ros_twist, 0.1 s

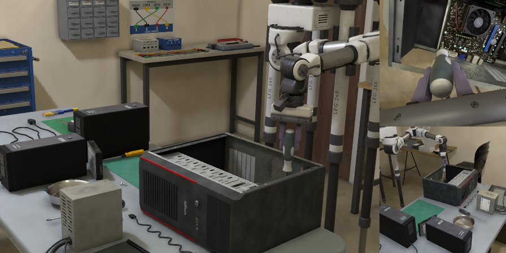R 590 305 229, 2 1 -100, 43 -90 0, 31. Base. Camera 1837 1256 731, -64 -71 -28, -75 67 1

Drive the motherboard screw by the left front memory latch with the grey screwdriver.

twist: {linear: {x: -0.003, y: 0.009, z: 0.001}, angular: {x: 0.04, y: -0.01, z: -2.18}}
gripper: {position: 0.022}
cmd_vel: {linear: {x: 0.000, y: 0.000}, angular: {z: 0.00}}
